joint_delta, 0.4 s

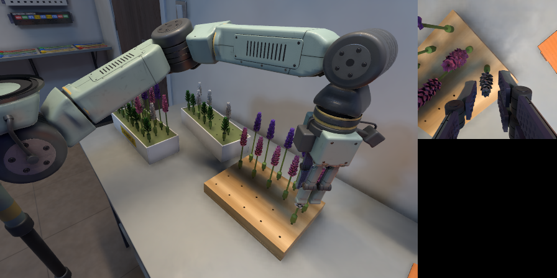R joints -8 111 86 91 69 94 -46, 629 -341 152, 0 0 -100, -63 -78 0, 26. Torso joints 612. Base. Camera 297 -447 461, 51 64 -56, 79 -61 2

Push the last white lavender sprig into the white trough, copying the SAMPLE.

R499497503504504495499499
